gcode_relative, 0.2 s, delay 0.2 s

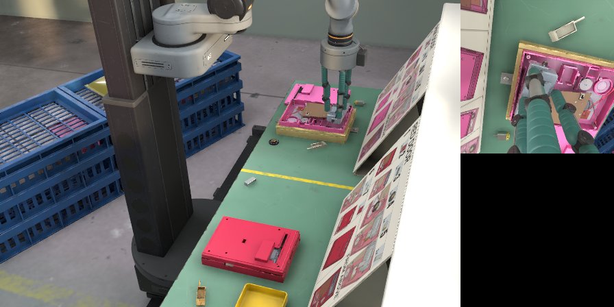R 503 45 833, -1 -1 -100, -55 -83 1, 38. Base. Camera 783 -1323 1650, -34 75 -57, 93 36 -7

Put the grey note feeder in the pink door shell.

G91 G1 X0.3 Y0.2 Z-0.3 A-0.2 B-0.1 C0.4 S32.6
